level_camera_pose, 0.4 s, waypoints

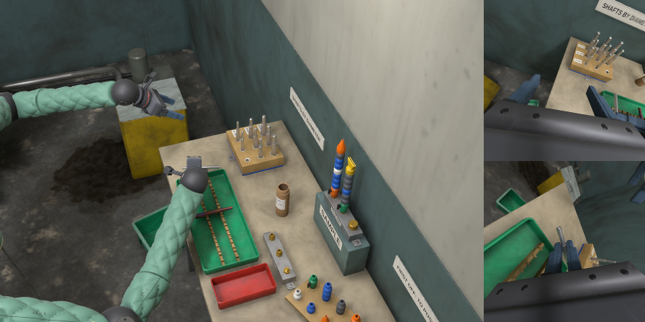R -188 1374 1336, -10 56 82, 4 -83 56, 11. L -256 1271 1530, 73 61 30, 42 -4 -91, 90. Base. Camera 1459, -1 71 71, 100 2 0
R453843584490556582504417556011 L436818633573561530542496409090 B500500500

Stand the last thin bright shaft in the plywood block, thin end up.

R466833589498536593556423531000
